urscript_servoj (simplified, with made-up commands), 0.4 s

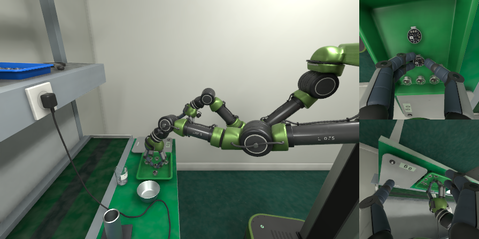R joints -1 31 102 -11 -86 -127, 715 -180 120, 35 36 -87, -71 71 0, 105, tips 0 -61 146, 12 60 147, -12 60 147. L joints -17 62 30 -12 -55 -160, 811 19 19, -3 0 -100, 100 -1 -3, 17, tips 0 19 145, 12 -15 146, -12 -15 146. Torso joints 430. Camera 620 667 554, 12 -91 -40, -99 -14 4
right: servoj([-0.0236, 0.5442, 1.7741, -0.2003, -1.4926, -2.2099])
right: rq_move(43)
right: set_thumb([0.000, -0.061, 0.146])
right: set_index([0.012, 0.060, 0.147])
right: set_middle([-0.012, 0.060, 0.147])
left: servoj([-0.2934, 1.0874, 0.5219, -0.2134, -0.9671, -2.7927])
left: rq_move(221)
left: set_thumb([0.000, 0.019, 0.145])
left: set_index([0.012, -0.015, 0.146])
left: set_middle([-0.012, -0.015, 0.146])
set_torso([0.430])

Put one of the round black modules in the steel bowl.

right: servoj([-0.0238, 0.5440, 1.7759, -0.2007, -1.4939, -2.2101])
right: set_thumb([0.000, -0.062, 0.146])
right: set_index([0.012, 0.061, 0.147])
right: set_middle([-0.012, 0.061, 0.147])
left: servoj([-0.2783, 1.0465, 0.6897, -0.1979, -1.0989, -2.8219])
left: rq_move(251)
left: set_thumb([0.000, 0.013, 0.143])
left: set_index([0.012, -0.012, 0.145])
left: set_middle([-0.012, -0.012, 0.145])
